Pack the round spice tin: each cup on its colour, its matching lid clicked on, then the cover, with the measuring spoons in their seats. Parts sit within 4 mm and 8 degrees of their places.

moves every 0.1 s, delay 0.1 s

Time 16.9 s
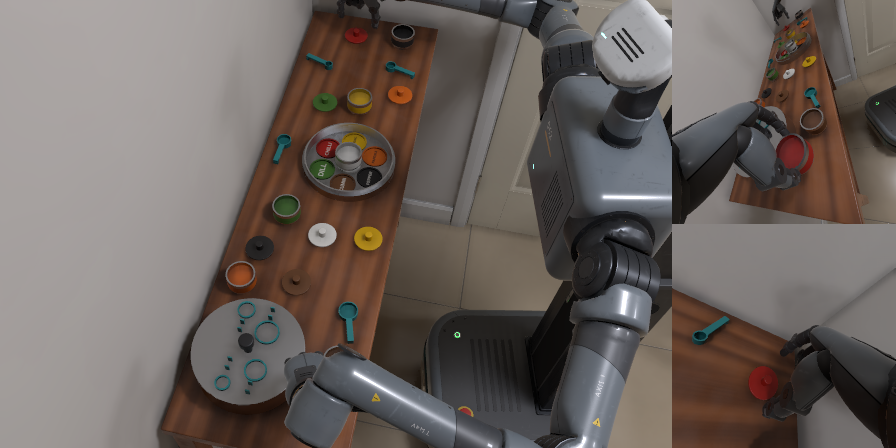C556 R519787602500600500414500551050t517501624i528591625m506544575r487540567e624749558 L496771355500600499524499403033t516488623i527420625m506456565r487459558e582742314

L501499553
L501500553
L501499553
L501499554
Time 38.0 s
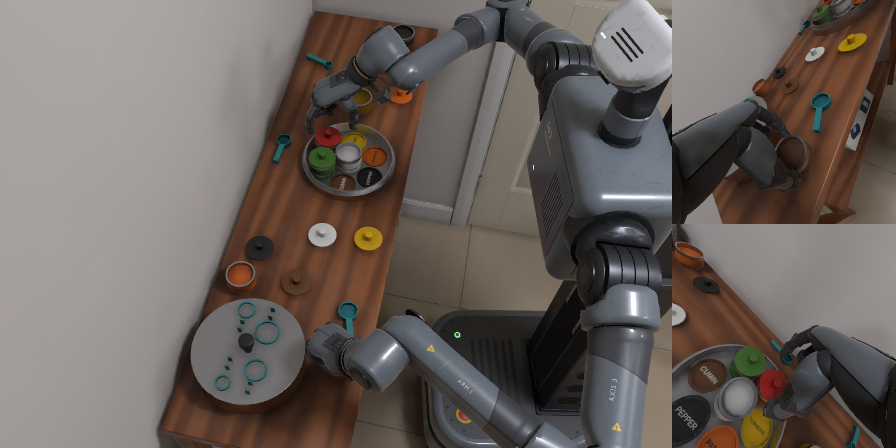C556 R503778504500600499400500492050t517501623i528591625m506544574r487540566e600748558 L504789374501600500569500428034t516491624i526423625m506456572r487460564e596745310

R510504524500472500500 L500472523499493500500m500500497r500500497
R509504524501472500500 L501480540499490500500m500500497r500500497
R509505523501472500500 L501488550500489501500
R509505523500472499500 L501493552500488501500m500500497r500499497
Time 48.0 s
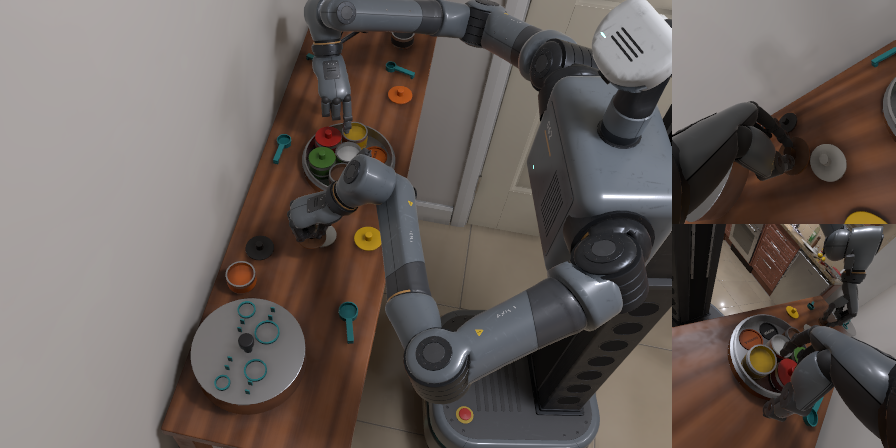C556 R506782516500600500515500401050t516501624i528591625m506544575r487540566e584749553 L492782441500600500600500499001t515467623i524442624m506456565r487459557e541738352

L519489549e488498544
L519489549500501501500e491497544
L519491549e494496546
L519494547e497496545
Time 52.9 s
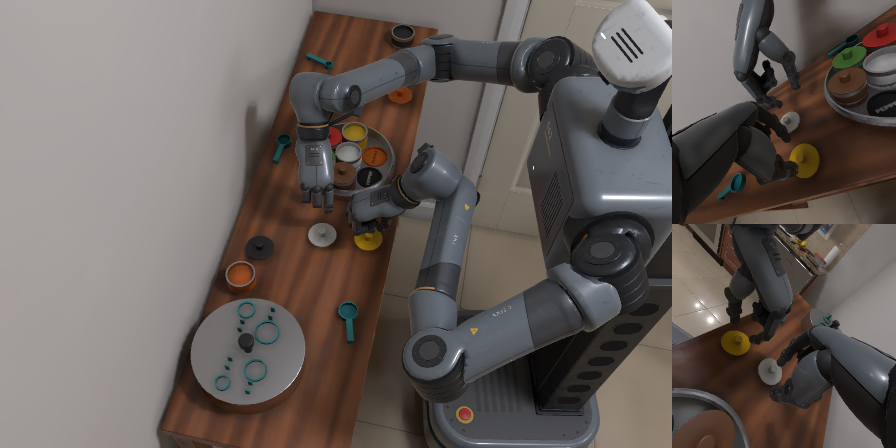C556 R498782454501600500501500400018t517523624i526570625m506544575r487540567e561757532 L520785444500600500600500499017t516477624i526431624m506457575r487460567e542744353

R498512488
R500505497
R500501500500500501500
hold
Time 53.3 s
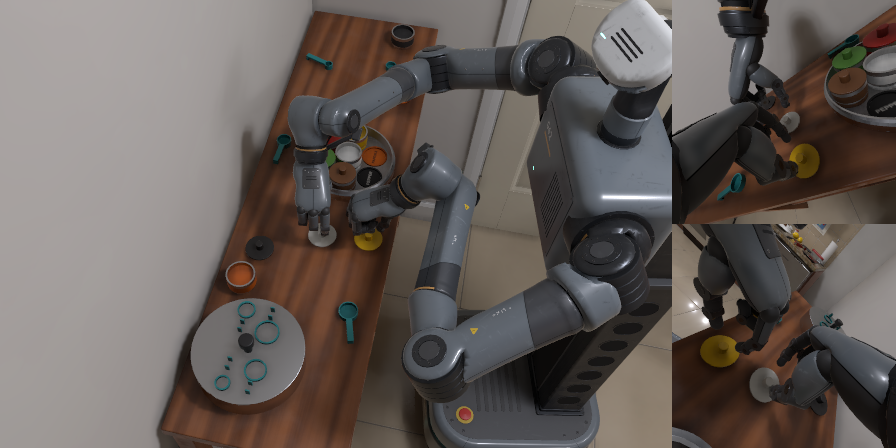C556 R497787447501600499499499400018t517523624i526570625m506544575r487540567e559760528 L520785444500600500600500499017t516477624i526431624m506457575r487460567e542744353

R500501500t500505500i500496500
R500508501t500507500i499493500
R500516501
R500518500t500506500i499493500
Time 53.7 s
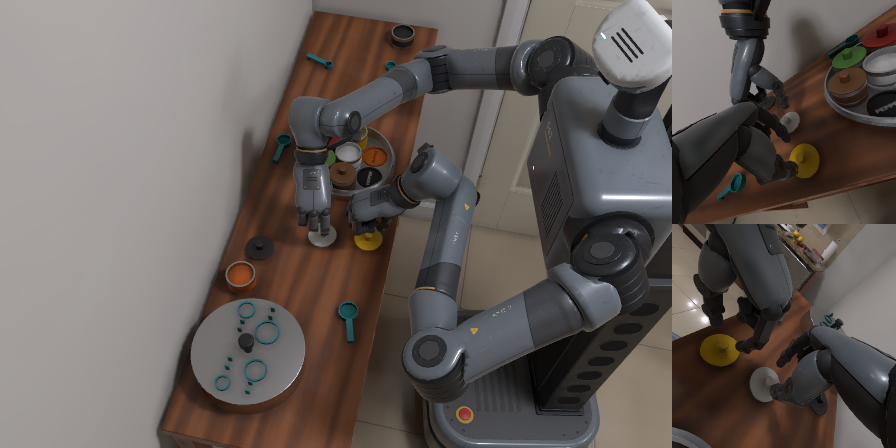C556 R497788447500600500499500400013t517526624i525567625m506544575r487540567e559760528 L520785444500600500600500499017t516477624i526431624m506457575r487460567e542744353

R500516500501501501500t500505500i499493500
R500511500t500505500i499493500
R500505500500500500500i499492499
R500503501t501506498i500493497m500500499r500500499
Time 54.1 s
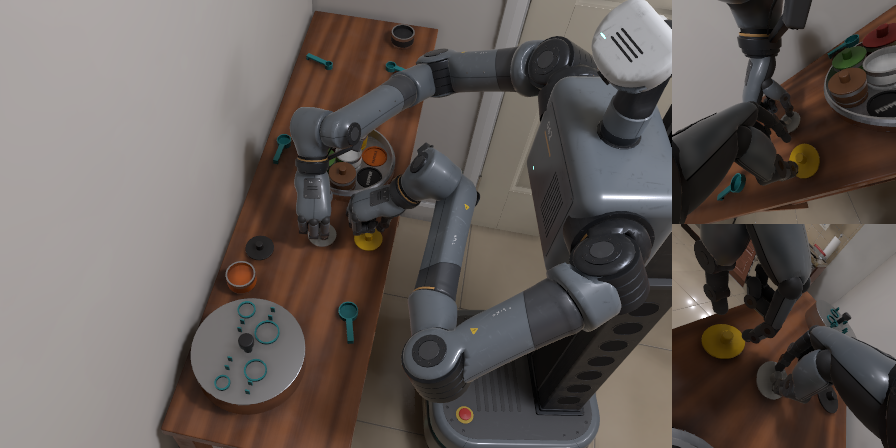C556 R497795447499600500498500400004t517532624i525559626m506544575r487540567e561762528 L520785444500600500600500499017t516477624i526431624m506457575r487460567e542744353

Rt502513496i499488495m500500497r500500497
Rt503518494i499484493
Rm500500497r500500497
Rm500500497r500500497
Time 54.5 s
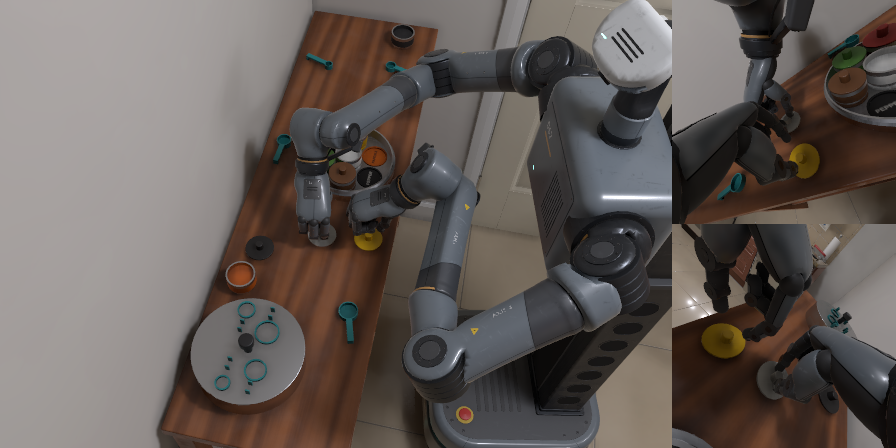C556 R497795447500600500498500400002t516533624i524558625m506544573r487540565e561762528 L520785444500600500600500499017t516477624i526431624m506457575r487460567e542744353

Rt503516495m500500497r500500497
Rm500500497r500500497
R500499501
R501485503m500500497r500500497
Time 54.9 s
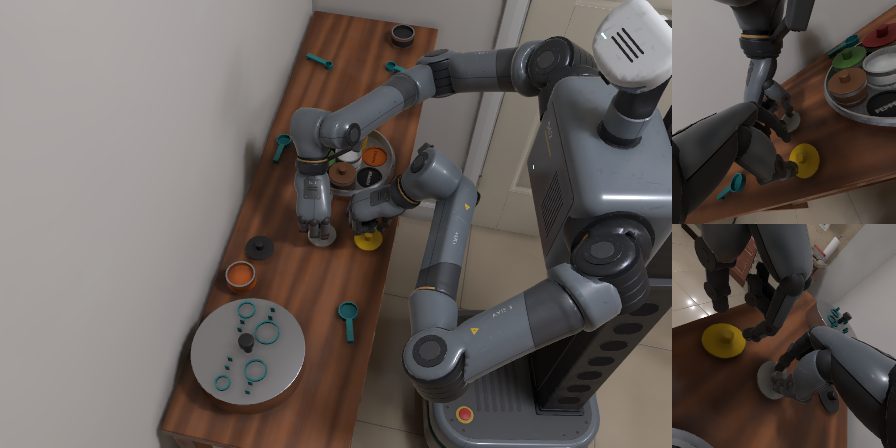C556 R497795447500600500498500400001t516533624i524558625m506544569r487540561e561762528 L520785444500600500600500499017t516477624i526431624m506457575r487460567e542744353

R502469507
R506463521t505515495i499484493m500500497r500501498
R511467536
R514478546m500500497r500501499
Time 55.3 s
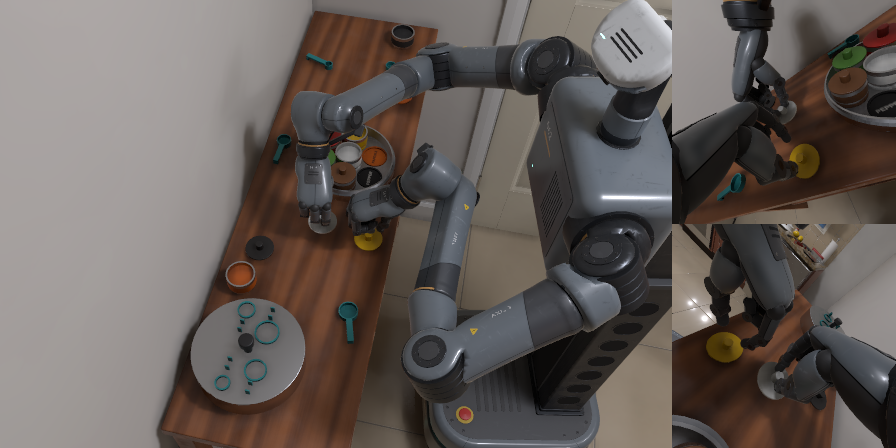C556 R498785451499600500498500400001t514534623i524558625m506544566r487540558e561759532 L520785444500600500600500499017t516477624i526431624m506457575r487460567e542744353

R515487551
R516491553
R516492553t506515495m500501499r500501499
R516494553
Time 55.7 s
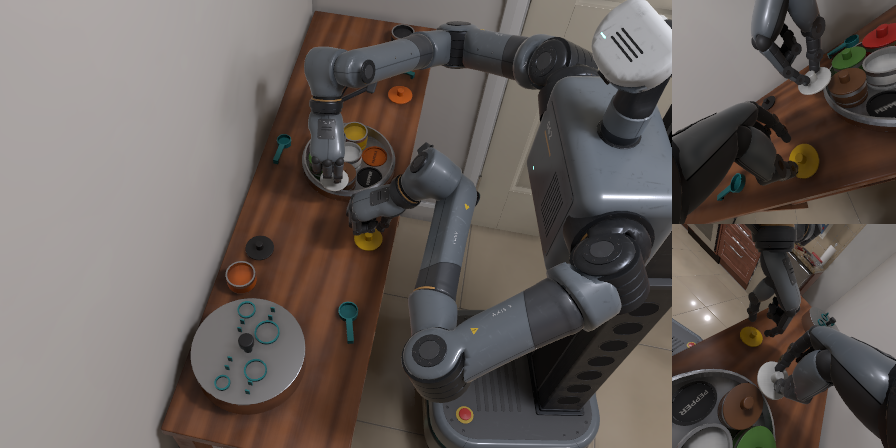C556 R504777473499600499498499400001t515533623i524557625m506544563r487541557e572755544 L520785445500600500600500499017t516477624i526431624m506457575r487460567e542744353

R515498551
R511508538501499500500
R507517522
R503514510
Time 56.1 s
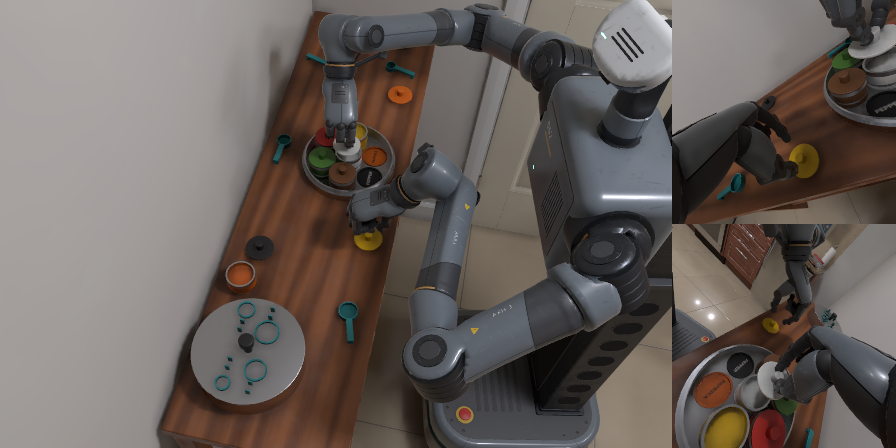C556 R510777493499600499498499400002t515533623i524557625m506545563r486542556e585752553 L520785445500600500600500499017t516477624i526431624m506457575r487460567e542744353

hold
hold
hold
hold
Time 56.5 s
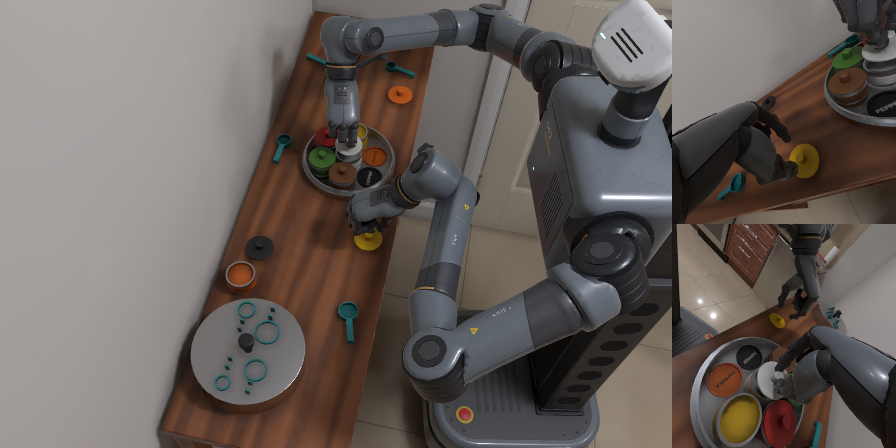C556 R511780495499600500499500400002t515533623i524557625m506545563r486542556e588752553 L520785444500600500600500499017t516477624i526431624m506457575r487460567e542744353

R500503499
R500507497
R500511497
R501514499
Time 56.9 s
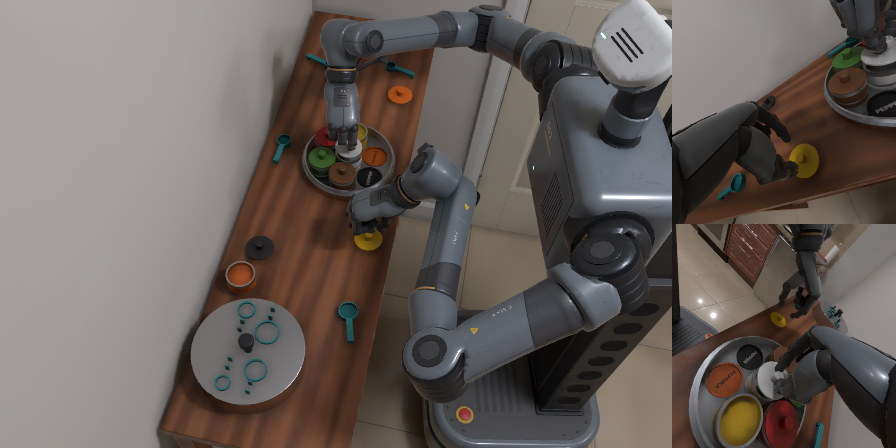C556 R511782495499600500499500400002t515533623i524557625m506545563r486542556e588753553 L520785444500600500600500499017t516477624i526431624m506457575r487460567e542744353

R500514500
R500513500
R500513500
R500514500t503516495r500501500
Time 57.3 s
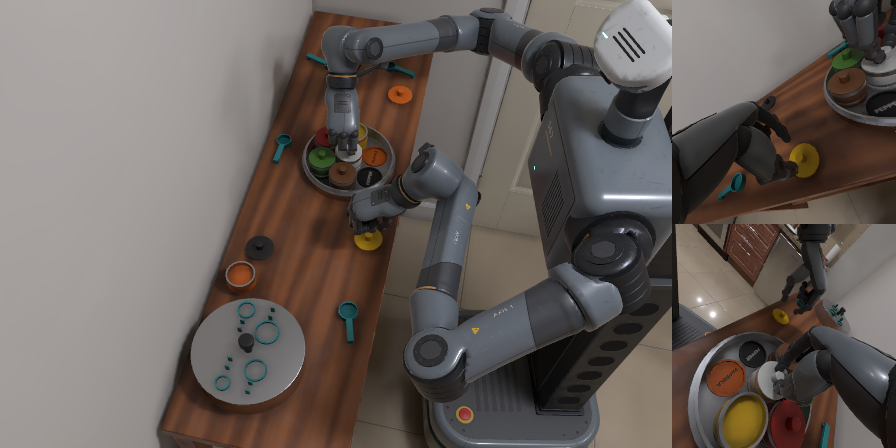C556 R511786495498600500499500400002t515532623i524556624m506545563r486542556e588754552 L521785444500600500600500499017t516477624i526431624m506457575r487460567e542744353

R500514500
R500515501500500498500
hold
hold
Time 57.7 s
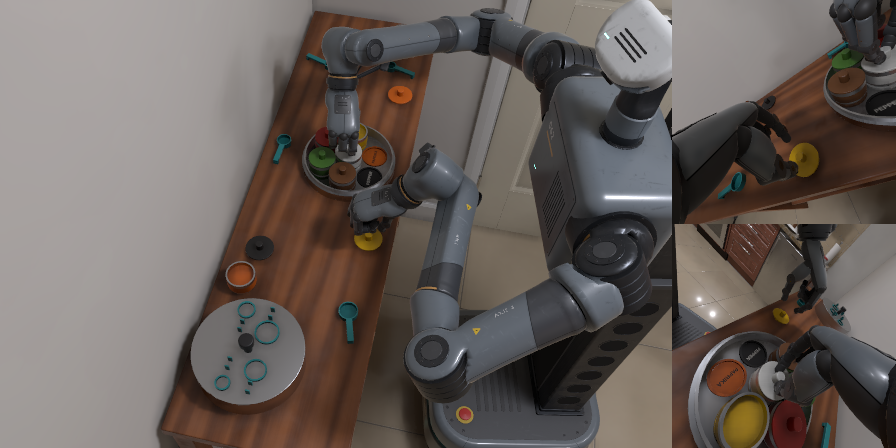C556 R511787495499600500498500400002t514532623i524555624m506545563r486543556e588755552 L521785444499600500600501499017t516477624i526431624m506457575r487460567e542744353

hold
R500507500500500499500t503513497i499490497 L498510501t500496500i500501501
R500500500t501504499i500497499 L498518501t501494500i500503501
R500499500t500499500i500501500 L498520500t500494499i499504500
Rt500499500 L500516500t500495500i499506500
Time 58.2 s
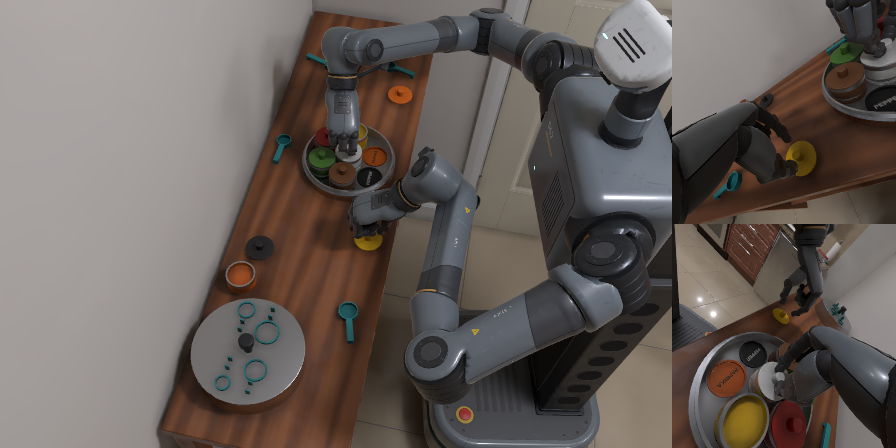C556 R511786494499600501498501400003t513531623i524556624m506545563r486543556e588754552 L521789444500600500600500499013t517474624i525432625m506457575r487460567e543745353

Rt500499500i500502500 L501510500t500496500i500506500
R500498500500501501500t500498500i500502500 L500505500t500497500i499506500
R500486500500503500500t501495500i501508500m500499502r500499502 L500502500t500496500i499506500
R501474503500507500500t502489500i501514501m500499506r500499505 Lt500495500i499506500
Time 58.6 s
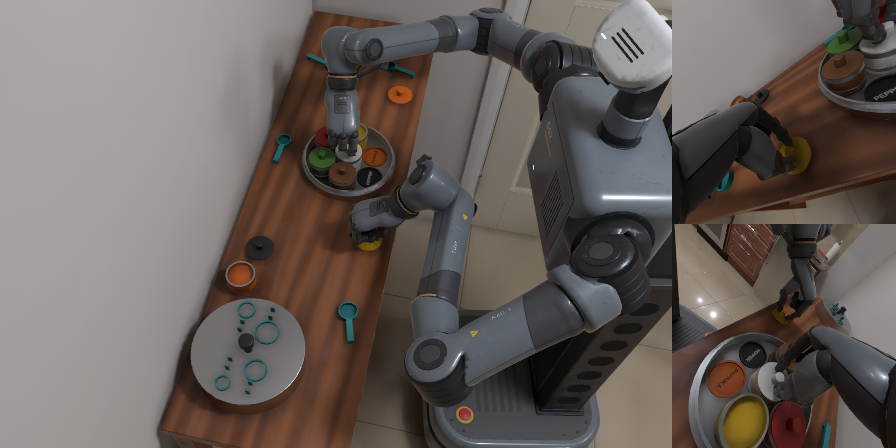C556 R511786494499600500498500400007t513529623i524558624m506545563r486543556e588754553 L520794444500600500600500499005t517469624i525439625m506457575r487460567e544747353

R506474516500515500500t503485500i502518501m500500507r500499505 Lt500498499i499504498
R512483531500523500500t502483500i502519501m500500506r500499505 Lt501492497i499509496m500500498r500500498
R516492540500527500500t502482500i502519500m500500506r500499505 Lt502486495i499514494m500500497r500500497
R517499543500528500500t501487500i502515500r500499504 Lt503484495i499514494m500500497
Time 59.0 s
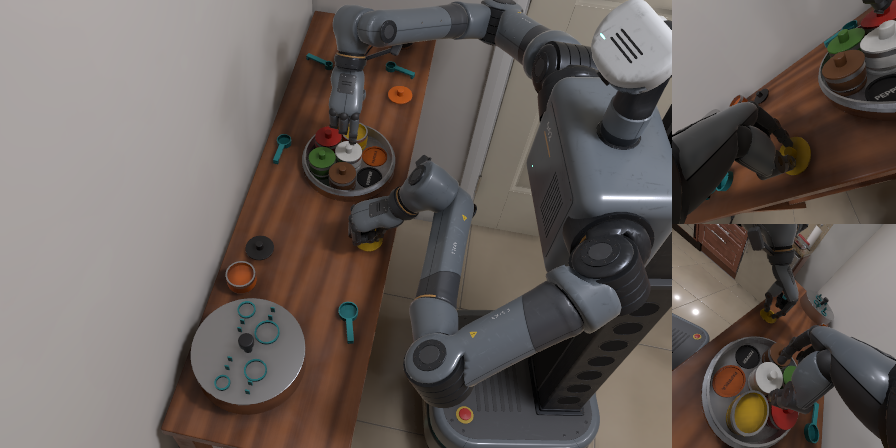C556 R513776501499600501476501403030t516514623i526577625m506544570r487542562e597750557 L520794444500600500600500499002t516468624i525442625m506457575r487460566e544748352

R516503543500528500500m500500503r500499503 Li499515494m500500497r500500497
R516504543500528500500 L500498499500501500500m500500497r500500497
R516504544500528500500m500500501 L499485501500504500500m500500497r500500497
R517503544500528499500 L499472506500508500500m500500497r500500497e495485499
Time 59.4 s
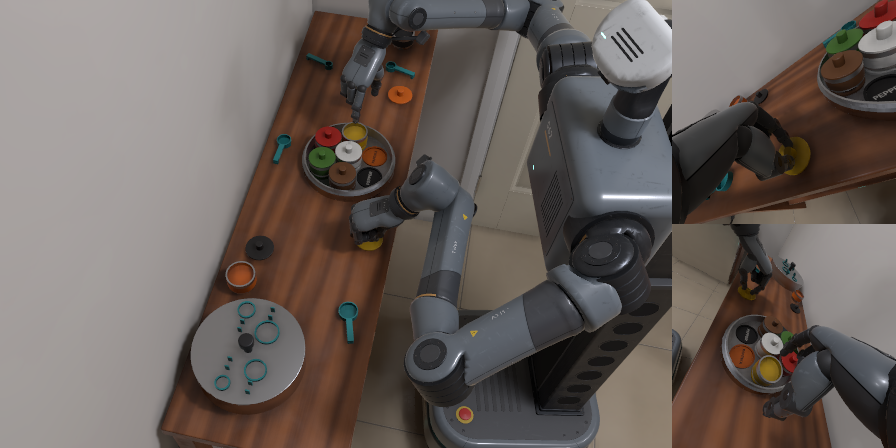C556 R520777520499600500438500422050t517501623i528591625m506544574r487540566e618749558 L520794444500600500600500498001t515467623i524442624m506456570r487460562e544747352

R517503544501528499500 L498467518500513500500e491482507
R517504544501528500500 L497469532500517500500m500500497r500499497e487481519
R516505544500528500500 L495477542500518500500
R516504544500528500500 L494487548500518500500m500500497r500499498
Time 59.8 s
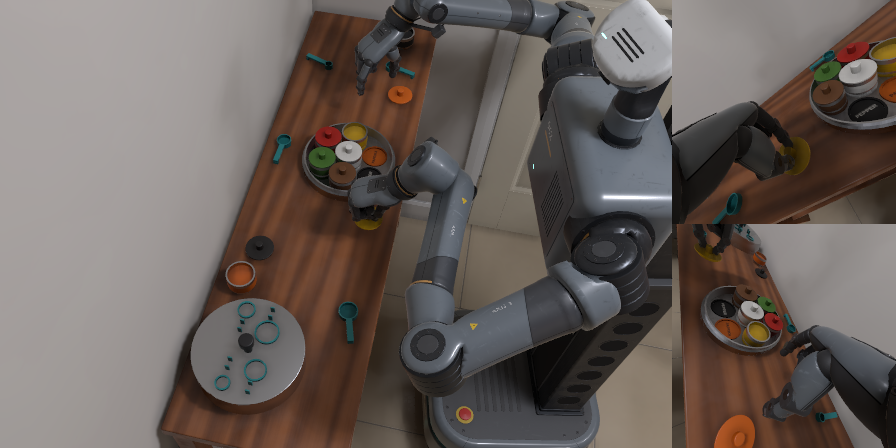C556 R528778539500600501411500455051t517501623i528592625m506544575r487540566e634753554 L520781452500600500598500480001t515467623i524442624m506456567r487459559e540740356

R516504544500529499500 L494493550500518500500
R517503543500529499500 L495494550500518500500
R517503543501528500500 L495494550500518500500m500499499r500499499e493490535
R516503543501528500500 L494494550501518500500
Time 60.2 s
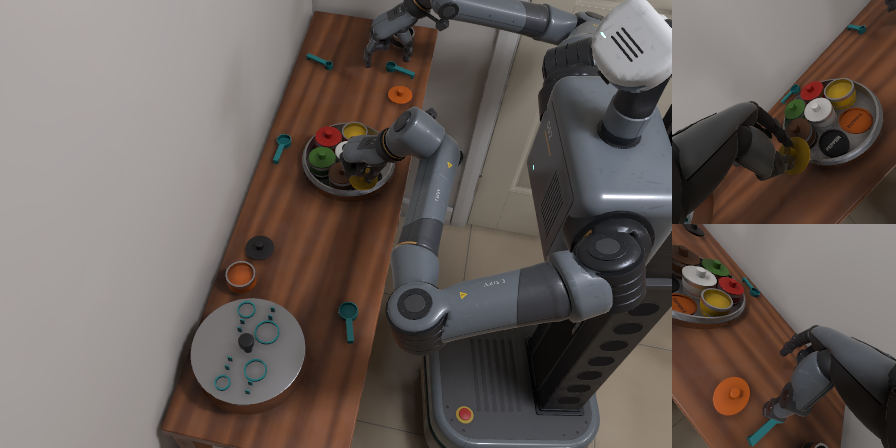C556 R535779559500600500400500497051t517501623i528592625m506544575r487540566e644755549 L517776473500600499589499454001t515467623i524442624m506456564r487459557e536737371

R516504543500528500500 L494495550501518500500
R516504543500528500500 L494495550501518500500
R516504544501528500500e503501497 L494497551501518500500
R516503542501528500500e500500499 L495501548501517501500
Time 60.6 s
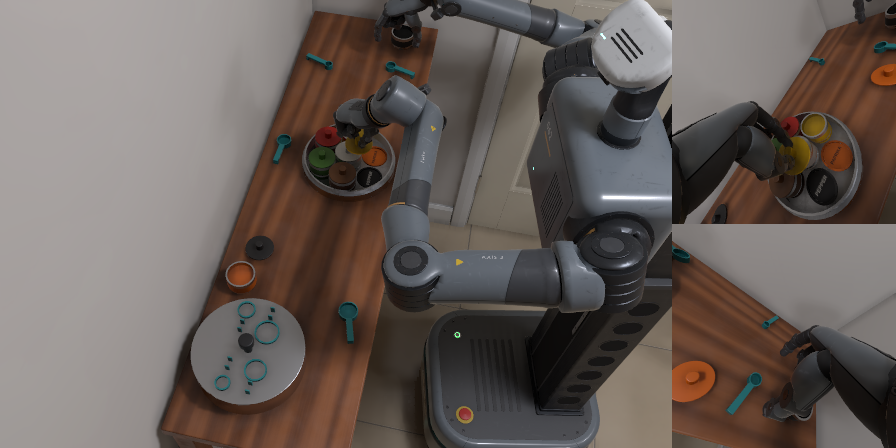C556 R542781578500600500408500539051t517501623i528592625m506544575r487540566e648758546 L515774496501600499573499432001t515467623i524442624m506455564r486458556e534733388

R514503537500525500500 L496510534501514501500
R511502530500520500500 L498518518501510500500t505485495
R506501517501511500500 L498514506
hold
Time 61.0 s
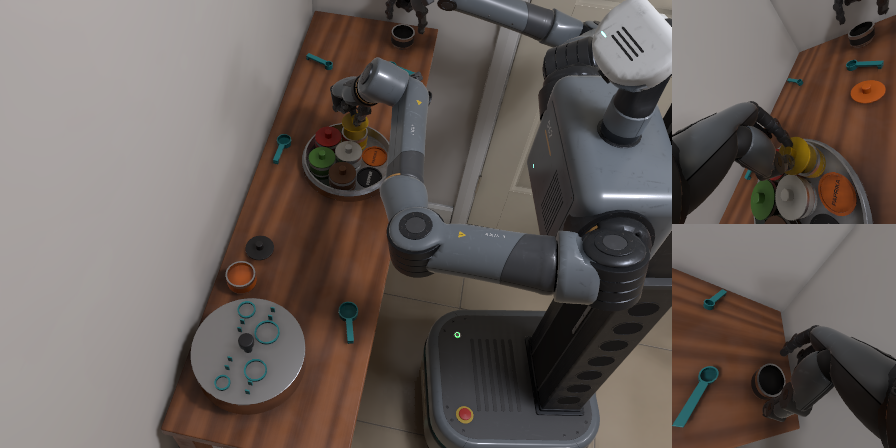C556 R548782595500600499428501570051t517501623i528592625m506544575r487540566e647758546 L514777511500600500557499418001t515467623i524442624m506455564r486458556e537733400

hold
R500499499500500500500 L501500499500500501500
hold
R500500500
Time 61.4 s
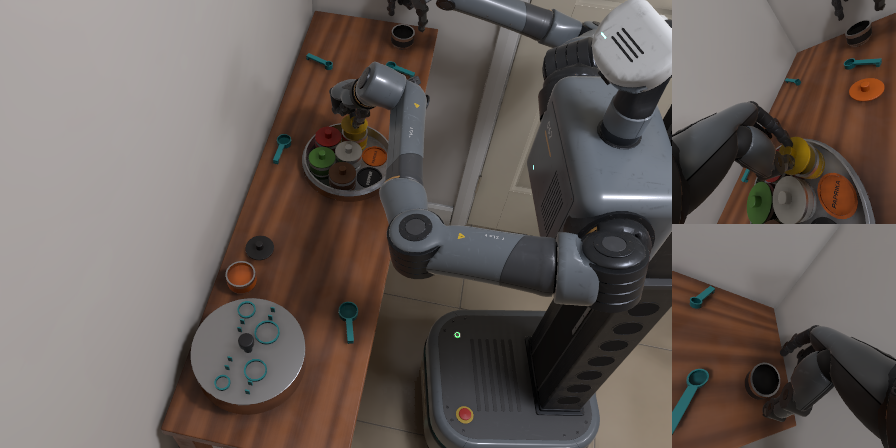C556 R549782596500600500431500572051t517501623i528592625m506544575r487540566e647758546 L513779511500600500556500417001t516467623i524442625m506455564r486458556e537733400

L500501500
L500507500
L501513501
L501514501
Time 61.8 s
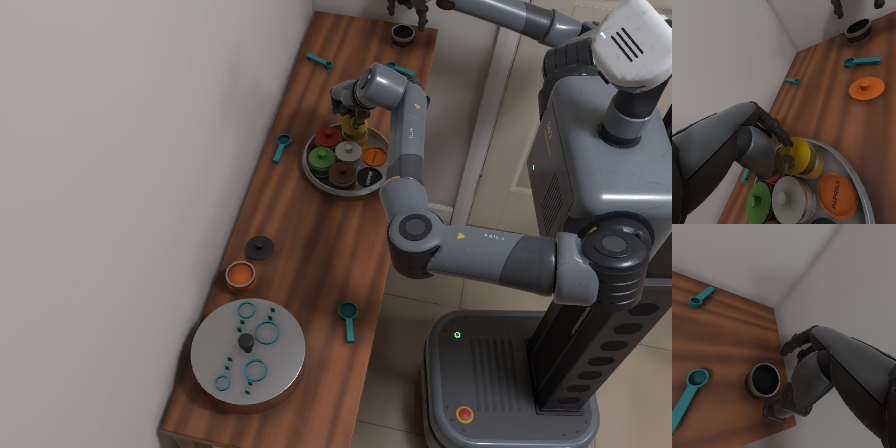C556 R549782596500600500431500572051t517501623i528592625m506544575r487540566e647759546 L513780511500600500556500417001t516467623i524442625m506455564r486458556e537734400

L501513500
L500511500
L500509500
L500512500
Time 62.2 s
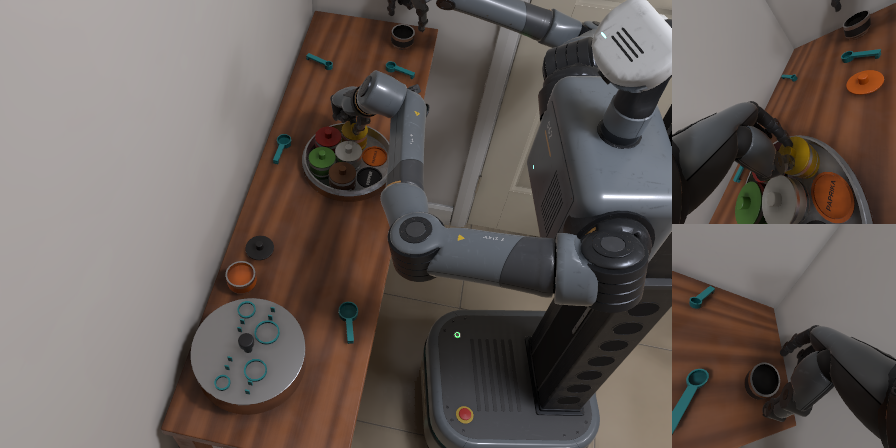C556 R549782596500600500430500572051t517501623i528592625m506544575r487540566e647758546 L514785512499600501556501417001t516467623i524442624m506455564r486458556e538736401

L500514500
Lt503486496
hold
hold
R496512501t500506500i500496500 L499507500t502493498i500507497
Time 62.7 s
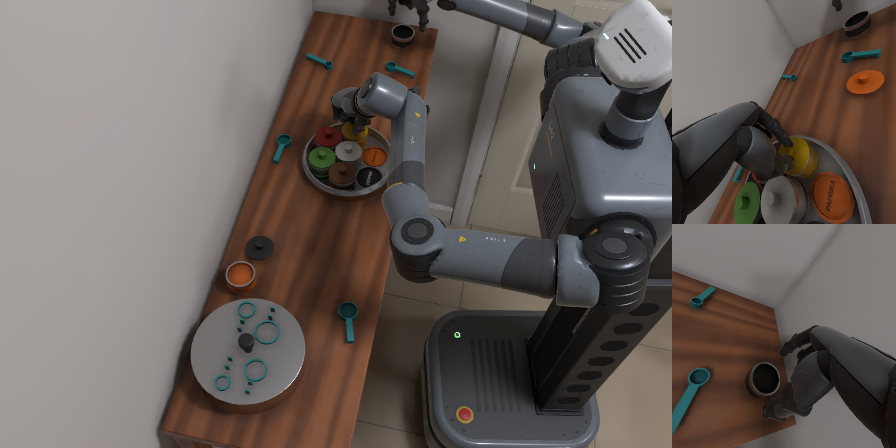C556 R549782596500600500430500572051t517501623i528592625m506544575r487540566e647758546 L514785512499600501556501417001t515467623i524443624m506455564r486458556e538737401

R493522501 L499502500t501500500i500500501
R495523501i500496500 L499500500t500501500i500499500
R498517500t500505500i500496500 Lt500501500i500498500
R500510500t500505500i500496500 Lt500501500i500497500
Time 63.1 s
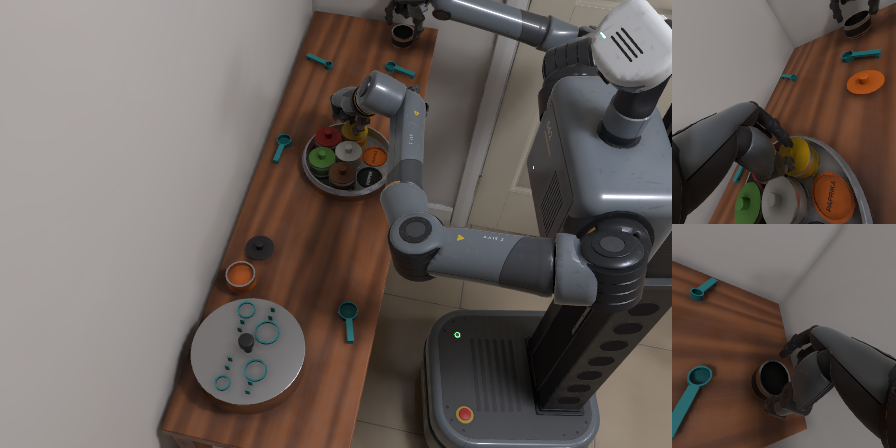C556 R547790596500600500430500572043t517506623i527587625m506544575r487540566e646761545 L513785512500600500556500417004t515469623i525441625m506455564r486458556e538737401

R500505500i500496500 L500498499t500502500i500497500
Rt500503500i500496500 L499486499500499500500t501509500i501489500m500501504r500501504
Rt500503500i500496500 L497473496500498500500t502514500i502484500m500500506r500502506
Rt500503500i500495500 L488474482500497500500t502518500i502482500m500500506r500502507
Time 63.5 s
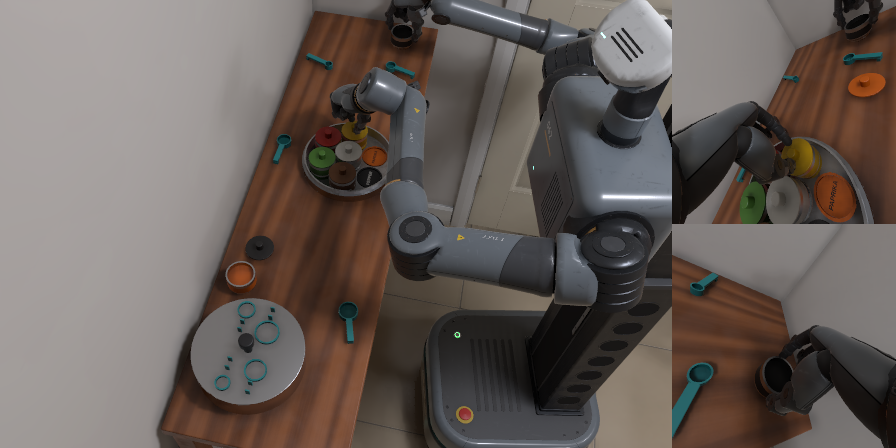C556 R547792596500600500430500572036t517511623i527583625m506544575r487540566e646761544 L513781511500600500557500418012t515474623i525434625m506456566r487458558e538736401

Rt500499500i500499500 L479483466500495500500t501519500i502482500m500500506r500501506
Rt500505500i499494499m500500499r500500499 L474494458500494499500t500517500i501484500m500500505r500500504e493497464
R500500499t500511499i499488498m500500497r500500497 L473501456500494499500m500500504
Rt501516499i499486498 L473504457500495500500t500505500r500500501
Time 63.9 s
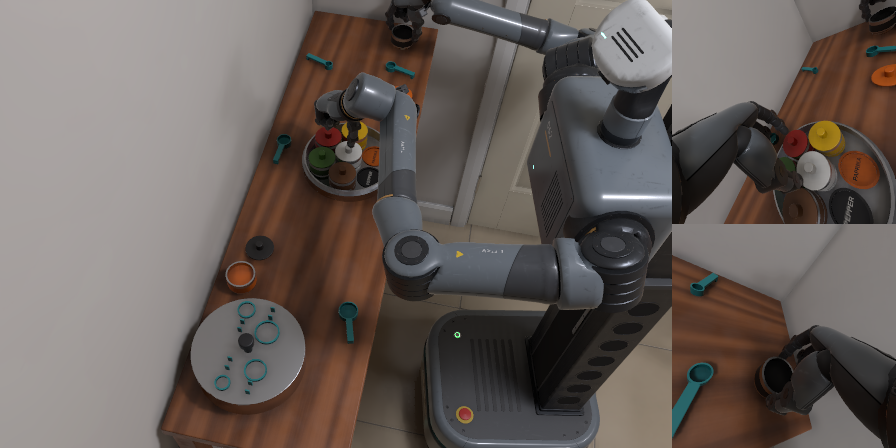C556 R547792596500600500430500572035t517511624i527580625m506544574r487540566e646762544 L504775497500600500563500422045t517496623i527412625m506456573r487460566e535733390

R500498499500499500500m500500497r500500497 L473504457499495500500r500500501
R499487493500495500500t503517498i499484498m500500497r500500497 L473504457499494500500
R497476484500490500500m500500497 L474504457500494500500
R493478468500484500500m500500497r500500497e506490503 L474504456500494500500e504498469
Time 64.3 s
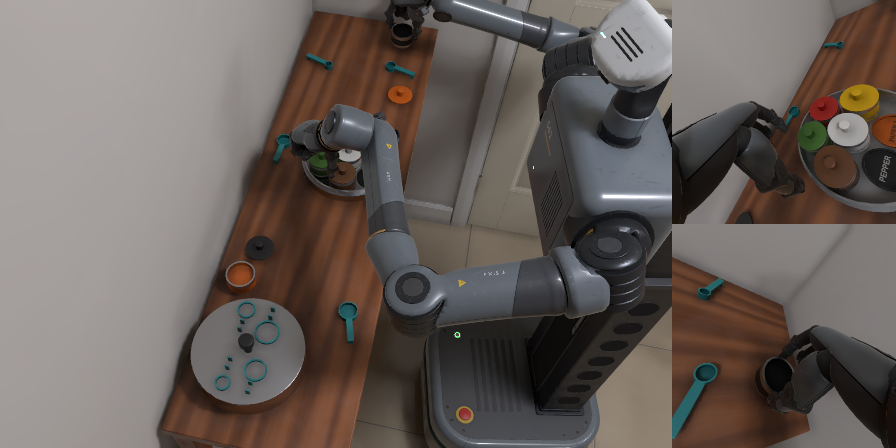C556 R547789594500600500427500568033t516513624i527580625m506544570r487540562e647761544 L492777478500600500569500428050t517499623i528409625m506456575r487460567e535734375

R490485455500479500500m500500497e507492501 L473503456500494499500
R488491449500477500500m500500497r500501497e507495499 L473503456500494499500
R487494448500477500500 L473504457500495500500
R488495448500477499500m500500497r500501498 L473504457499495500500
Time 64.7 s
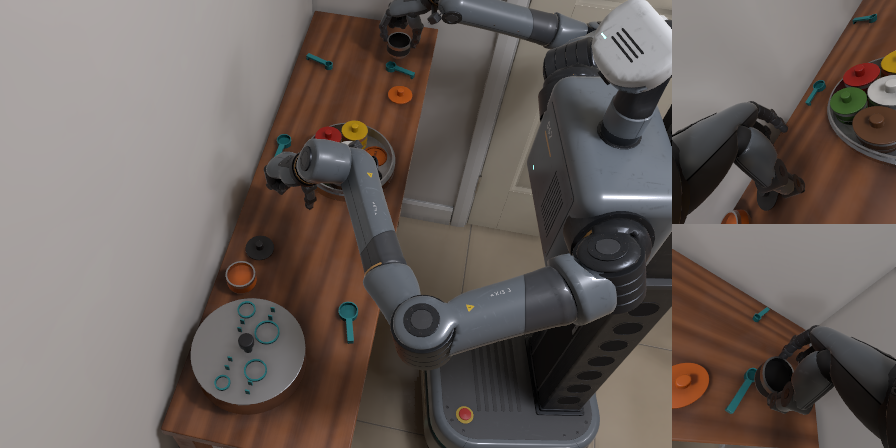C556 R542782575500600501409500542033t516513623i527580625m506544566r487541559e649758545 L480778459500600501575500434050t517499623i528409625m506456575r487460567e537734361

R488495448499477499500 L473505457499494500500
R488495448499477500500 L473504457500494500500
R488495448499477500500m500501499r500501499 L473503457500494500500
R488495448499477500500 L473504456500494500500
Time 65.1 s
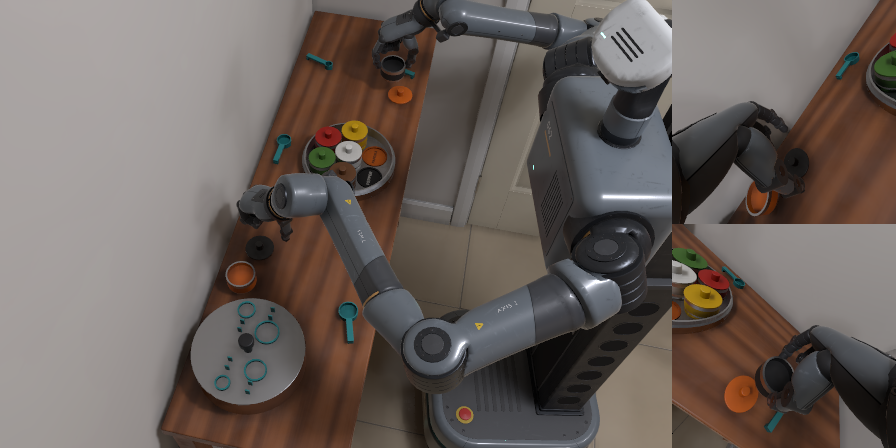C556 R537780552500600500400500509033t516513623i527580625m506544564r487542557e648756546 L468780440500600500581500441050t517499623i528409625m506456575r487460567e540734352

R488495449499478500500 L474504459500495500500
R490495457500481500500 L481503469500496500500
R492496465500485500500 L488501480500497500500e502497495
R492496470499487500500e489471517 L491501485499498500500e501495496
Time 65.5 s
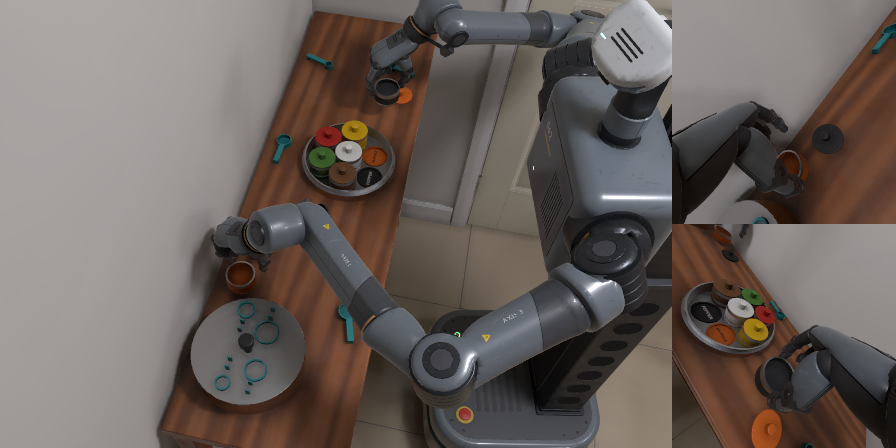C556 R533778532500600501402501479033t516513623i527580625m506545563r486542556e642754550 L459781424501600501585500447050t517499623i528409625m506456575r487460567e543734347

R492496469499486500500e490429527 L493500489499498501500
R491497464499484500500e482418524
R491497459499483500500e473439515 L500500499500500500500
R490495456499481501500e466460508
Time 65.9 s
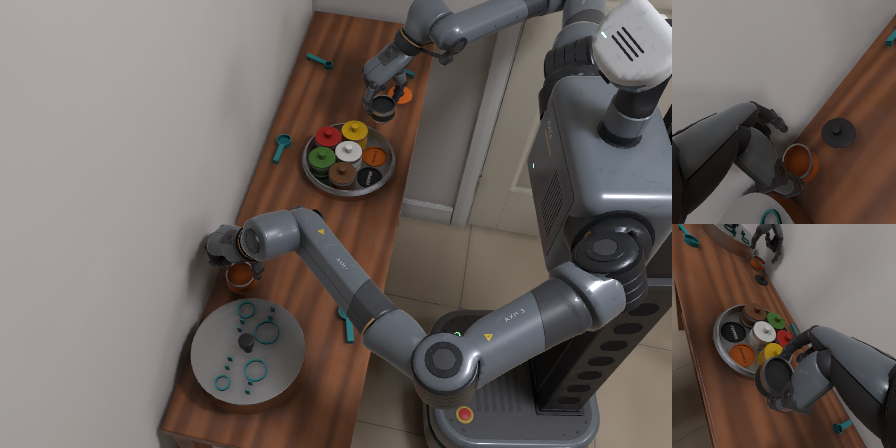C556 R530777517501600501410501457033t516513623i527580625m506545563r486542556e636731559 L457781421500600500586500449050t517499623i528409625m506456575r487460567e543733346

R488495451499479500500
R487495447499477500500
R488497447499477500500
R491504457499481501500
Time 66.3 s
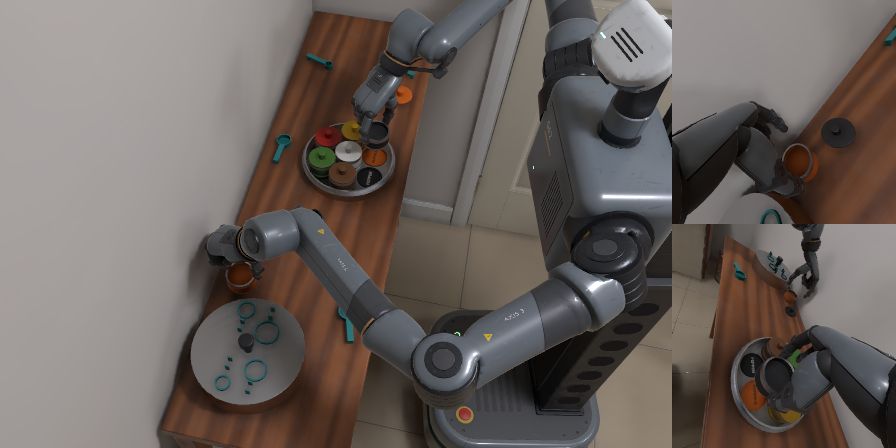C556 R525775496501600500428501431033t516513623i527580625m506545563r486542556e617712562 L457781421500600500586500448050t517499623i528409625m506456575r487460567e543733346

R493511471499486501500
R496510485499492501500
R498505496
hold
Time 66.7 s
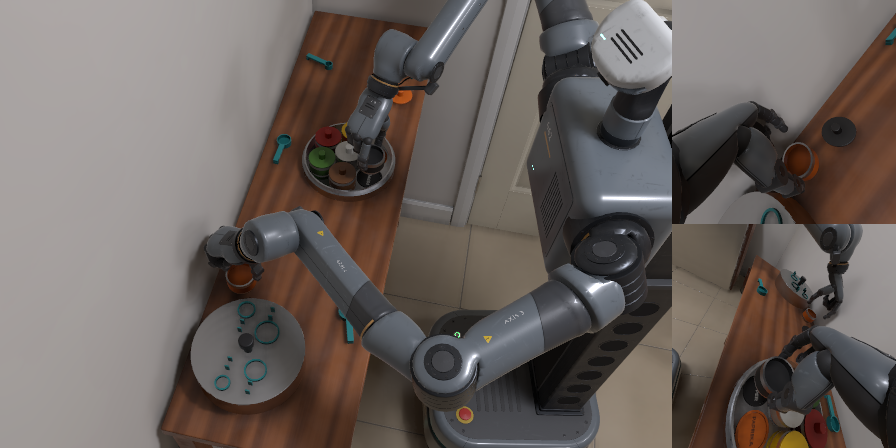C556 R522779485500600500441500419033t516513623i527580625m506545563r486542556e600692553 L456782420500600500586500449050t517499623i528409625m506456575r487460567e543733346

R500499501t504516498
hold
R500502501
R501507505
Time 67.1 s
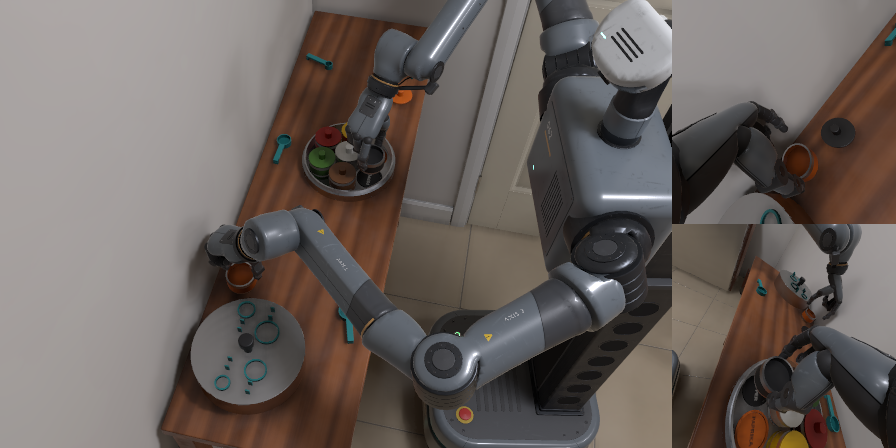C556 R522779486500600500441500419033t517513624i527580625m506545563r486542556e600692553 L457781421500600500586500448050t517499623i528409625m506456575r487460567e543733346

R501513505
R501518502500499500500
R500518500
R500516499
